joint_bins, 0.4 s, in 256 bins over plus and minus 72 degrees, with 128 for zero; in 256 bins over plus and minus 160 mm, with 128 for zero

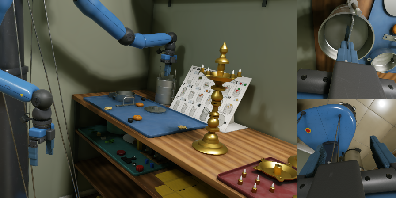R joints 0 -36 111 0 -75 0, 190 -216 799, 0 0 -100, 0 -100 0, 94. L joints 49 49 49 0 -98 -89, 488 679 1030, 0 0 -100, -65 -76 0, 2. Torso joints 793. Base. Camera 785 -1124 1308, -21 95 -24, 97 24 8

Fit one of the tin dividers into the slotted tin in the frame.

128 128 128 128 128 128 255 128 128 123 128 133 128 0 128 128 128 128
